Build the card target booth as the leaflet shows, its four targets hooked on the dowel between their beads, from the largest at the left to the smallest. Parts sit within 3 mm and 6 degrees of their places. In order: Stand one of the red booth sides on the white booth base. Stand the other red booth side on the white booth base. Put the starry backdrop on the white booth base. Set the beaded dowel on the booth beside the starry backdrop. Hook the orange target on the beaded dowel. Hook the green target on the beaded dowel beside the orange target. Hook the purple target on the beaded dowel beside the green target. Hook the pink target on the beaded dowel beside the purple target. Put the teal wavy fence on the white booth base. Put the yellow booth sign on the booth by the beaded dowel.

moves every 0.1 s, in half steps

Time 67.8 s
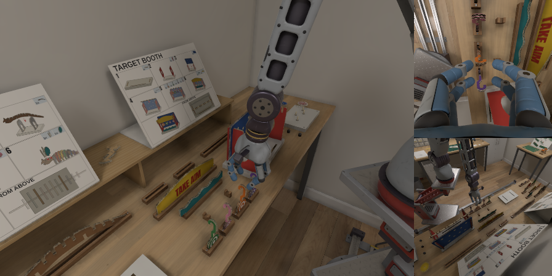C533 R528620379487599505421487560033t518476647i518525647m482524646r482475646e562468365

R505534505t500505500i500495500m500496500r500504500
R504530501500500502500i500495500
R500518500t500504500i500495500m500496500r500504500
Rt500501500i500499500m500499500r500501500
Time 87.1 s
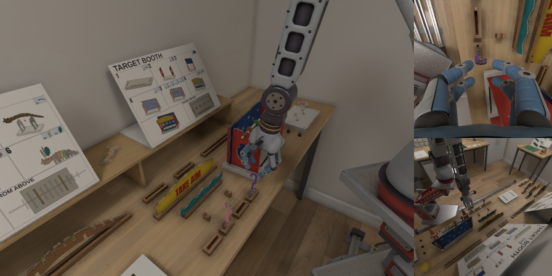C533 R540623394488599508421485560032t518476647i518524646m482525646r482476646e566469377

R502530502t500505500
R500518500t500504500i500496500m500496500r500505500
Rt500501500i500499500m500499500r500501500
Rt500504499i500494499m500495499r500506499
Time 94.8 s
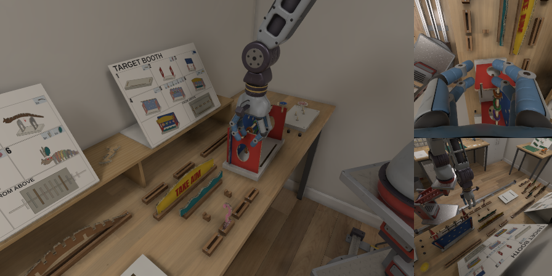C533 R531600401496600504419494559033t518476646i518525646m482525647r482475646e579460370

R450528393497502496500
R452532395
R451536397496500499500
R451540397496502499500
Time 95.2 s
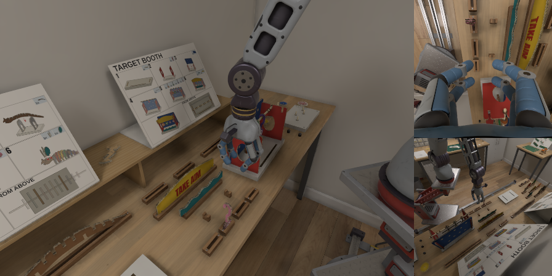C533 R521607380498600502420497559033t518476646i518525646m482525647r482475646e569462362

R451544399
R453542401498502498500
R457540406498502498500
R466534423
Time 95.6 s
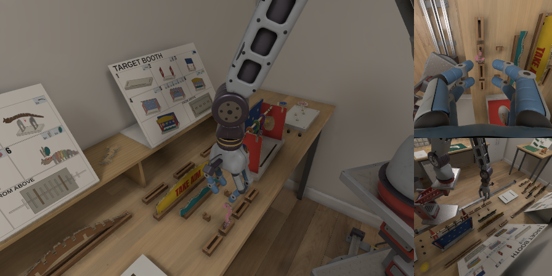C533 R512615360500600501421499561033t518476646i518525646m482525647r482475646e557468353

R476524445498500498500
R487512474
R494504491
hold
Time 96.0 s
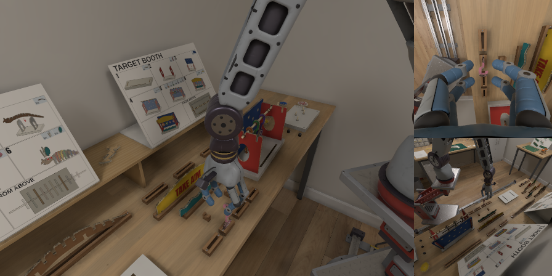C533 R510618355500600501420500561033t518476646i518525646m482525647r482475646e553471349

hold
hold
R502504502499500508500
R505510503501500514500
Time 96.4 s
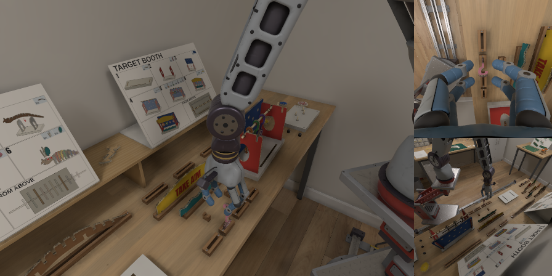C533 R510618355497600500421497561033t518476646i518525646m482525647r482475646e553471349

R507512505502500520500
R507516505504500520500
R507524505503500518500
R505532503503498514500t500501500i500499500m500498500r500501500
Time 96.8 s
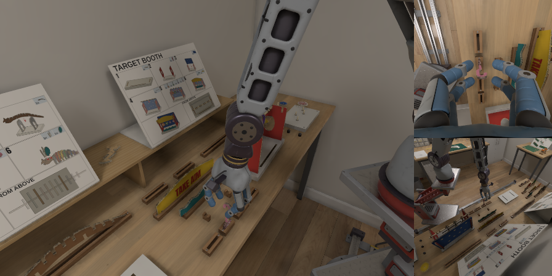C533 R511622356485599502421486560033t518476646i518525646m482525647r482475646e553471350

R502534502t500505500i500496500m500495500r500504500
R500530500m500495500
R498520500t500505500i500496500m500495500r500504500
Rt500501500i500499500m500499500r500501500
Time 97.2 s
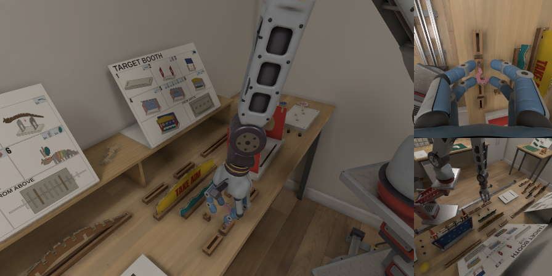C533 R511627356483598502421485560023t518481646i518521646m482519647r482479646e549475351

R500500500t500504499i500494499m500494498r500506499
Rm500494498
Rm500494498
Rt500502499i500497499r500505498
Rt500498501i500502501m500500501r500502500
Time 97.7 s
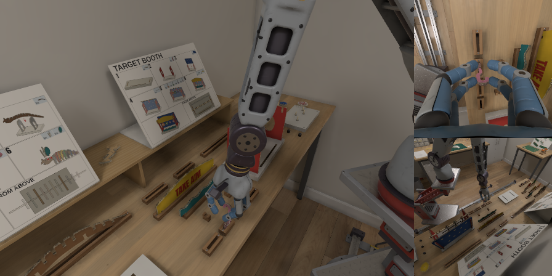C533 R511627356483598502421485560015t518485645i518515645m482518646r482481646e549475351

R500488500
R500466500
R505446505r500503500
R513436514m500498499
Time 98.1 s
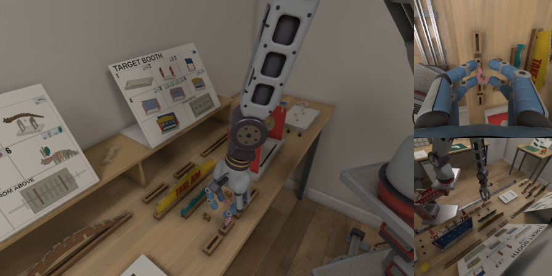C533 R511622356482598503421484560019t518483646i518518646m482520647r482481647e554471350

R528440530502500500500
R543454545m500497499
R558464563504498499500
R569466575504498497500m500497499r500503499
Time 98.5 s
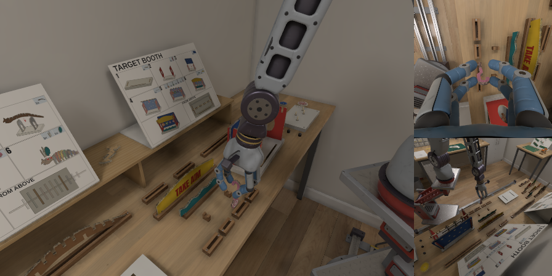C533 R519612365482598504421484559019t518483647i518518646m482519647r482481647e566463354

R576464582506498497500
R575466588503498495500
R576468592m500497499r500504499
R572470597500496498500m500496499
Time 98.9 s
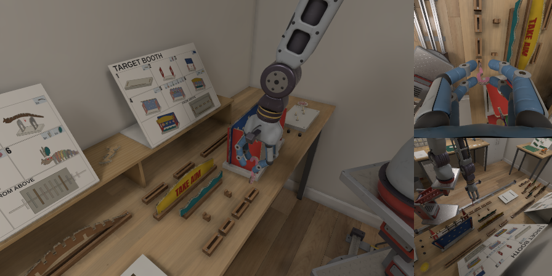C533 R534605382484599505420484557019t518483647i518518646m482519647r482481647e580457361

R569474597498496500500
R565480600496496501500
R564484604496498501500
R560488607496498501500
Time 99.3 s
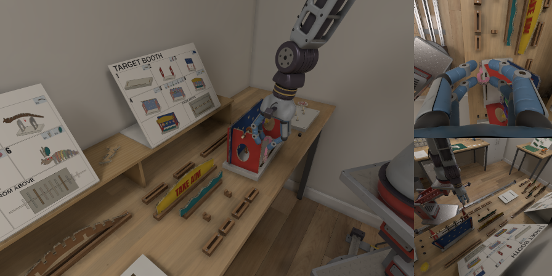C533 R548600401483599502418485556019t518483647i518518646m482519647r482481647e591455369

R557490610r500504499
R553494610500498500500m500495498
R551496611
R549498611r500505498
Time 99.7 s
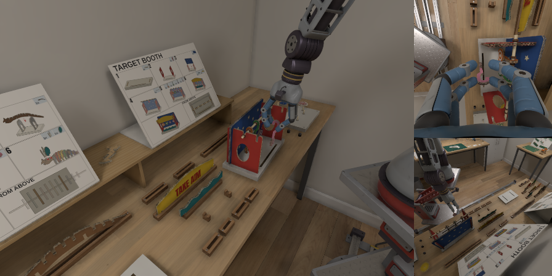C533 R559598423482598501418485555019t518483647i518518646m482518646r482481647e596457379

R547500611
R543502614m500496499
R535510614
R522520612502498500500
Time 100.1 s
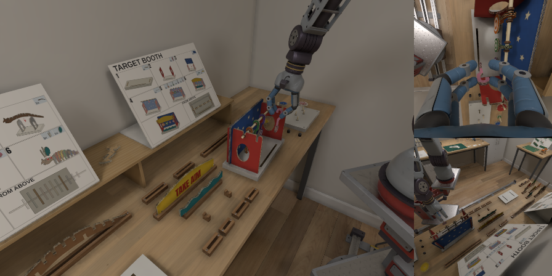C533 R568599446483598501418485555019t518483647i518518646m482519646r482481647e600462392

R507528594m500495499
R494530568502500498500
R489522539r500505498
hold
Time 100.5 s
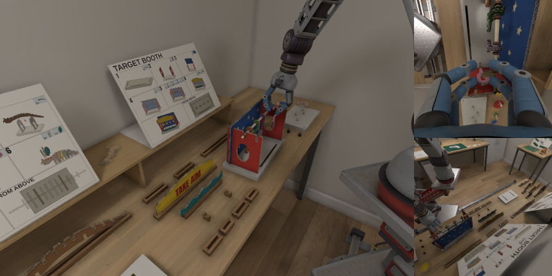C533 R568604461484599501417486554019t518483647i518518646m482519647r482482647e598470403

hold
R500500498m500494499
Rr500506499
hold
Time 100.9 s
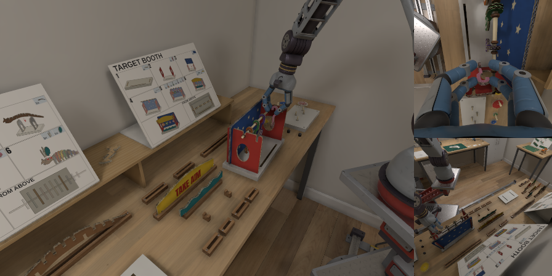C533 R568604461484599501417485554019t518483647i518518646m482519647r482482646e598470403

Rm500494498
hold
hold
R485500509
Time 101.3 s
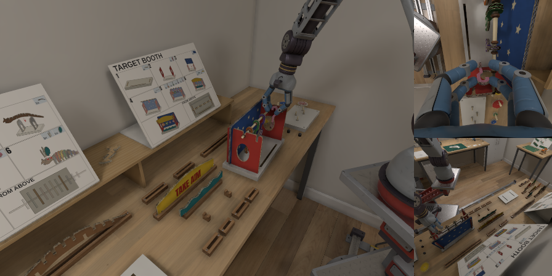C533 R568604461484599501417485554019t518483647i518518646m482518647r482481647e598470403

R472500515500500502500
R470506516
R480510512
R487518506m500494498r500507498
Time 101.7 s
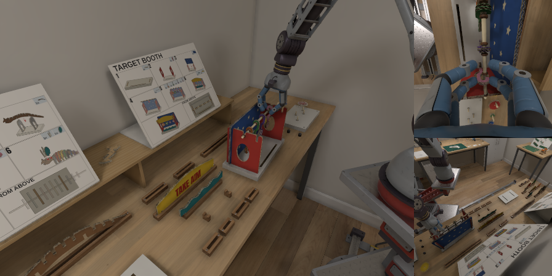C533 R563605464483599501418485554019t518483647i518518646m482518647r482481647e595472405

R494520503
R500516500
hold
Rr500507497
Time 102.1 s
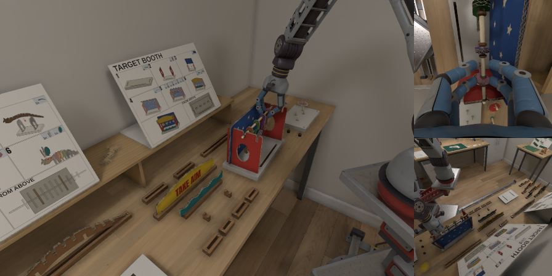C533 R562608464483598502418485554019t518483647i518518646m482518647r482482647e594474407

Rm500494497
hold
hold
Rm500494498r500507498
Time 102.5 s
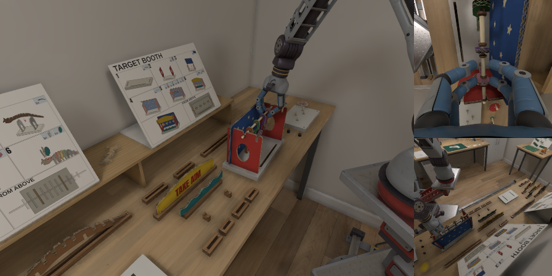C533 R562608464483598502418485554019t518483647i518518646m482518646r482482646e594474407

hold
Rt500496500i500504500m500498498r500503498
R500502500t500494500i500506500m500500499r500500499
Rm500501499r500499499
Rm500501500r500498499
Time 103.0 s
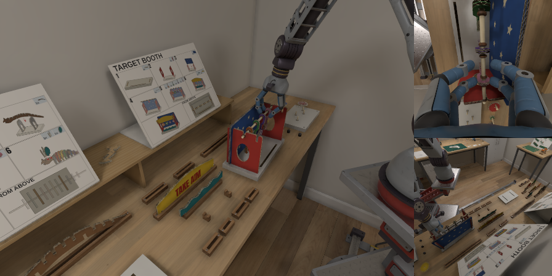C533 R562608464483598502418485554029t518477647i518522646m482520645r482481646e594474407

R502500500m500502500
Rm500502500r500497500
Rm500503501r500497501
hold
